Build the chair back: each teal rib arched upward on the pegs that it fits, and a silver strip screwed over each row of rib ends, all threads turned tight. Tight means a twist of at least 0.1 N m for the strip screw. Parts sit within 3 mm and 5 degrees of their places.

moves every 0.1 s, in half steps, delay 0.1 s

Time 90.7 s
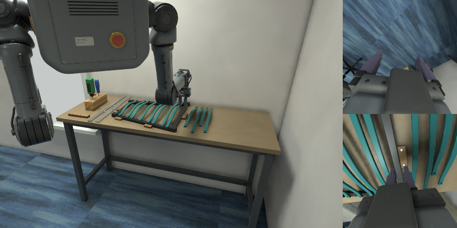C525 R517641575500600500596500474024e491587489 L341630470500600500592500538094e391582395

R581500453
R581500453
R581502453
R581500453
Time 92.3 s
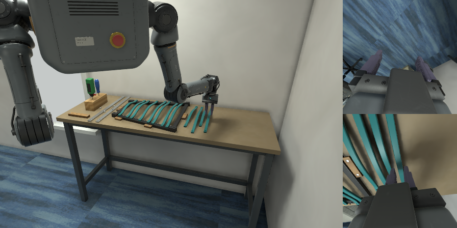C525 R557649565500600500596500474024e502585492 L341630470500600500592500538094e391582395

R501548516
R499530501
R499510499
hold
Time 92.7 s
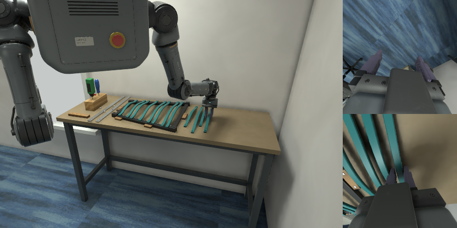C525 R558657569500600500596500473024e507583497 L341630470500600500592500538094e391582395

R500500500500500500476
hold
hold
hold
hold
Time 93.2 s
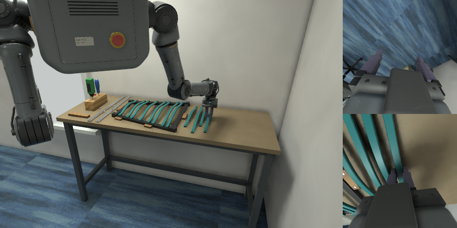C525 R558657569500600500596500473017e506583497 L341630470500600500592500538094e391582395

hold
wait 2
R500466500
R496432501
R472430506
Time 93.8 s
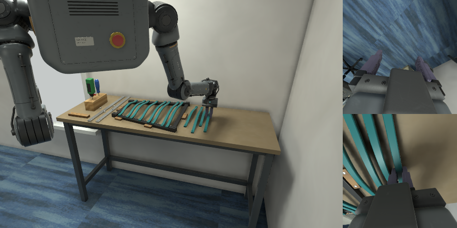C525 R558654569500600500596500473017e506583496 L341630470500600500592500538094e391582395

R442444510
R415470511
R404492514
R400500515
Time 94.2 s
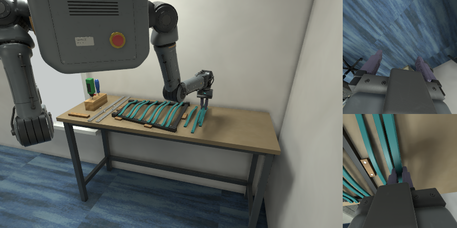C525 R547642571500600501596500473017e500585493 L341630470500600500592500538094e391582395

R400500515
R398500514
R400500513
R400500513
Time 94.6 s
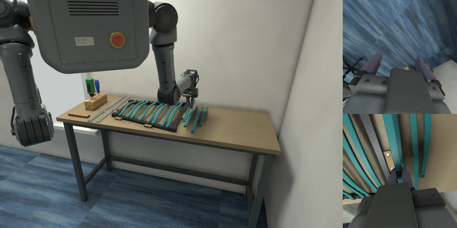C525 R524642575501600500596499473017e493587489 L341630470500600500592500538094e391582395

R398500511
R398500508
R398500505
R400500504
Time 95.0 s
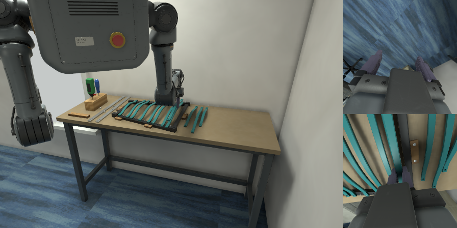C525 R501642577501600500596499473017e490588487 L341630470500600500592500538094e391582395

R400500504
R400500501499498501500
R400498498
R407498497
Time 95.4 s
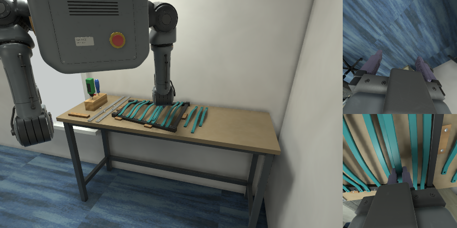C525 R479642578500600500596500473017e486588488 L341630470500600500592500538094e391582395

R419500496
R449500497
R476500499
hold
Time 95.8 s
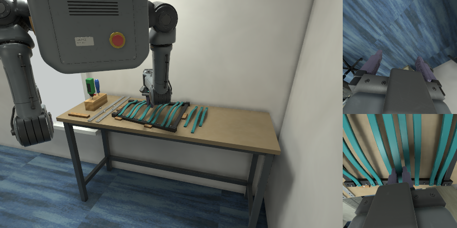C525 R461642577500600500596500474017e483587490 L341630470500600500592500538094e391582395

hold
R500498500
hold
R500502506
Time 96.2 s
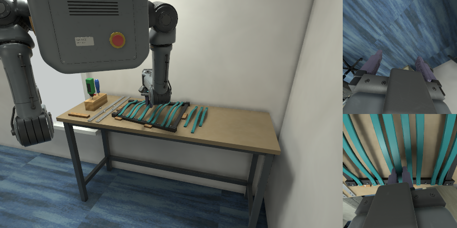C525 R460642577500600500596500474017e483587490 L341630470500600500592500538094e391582395

R508510528
R515520552
R517522565
R515524564
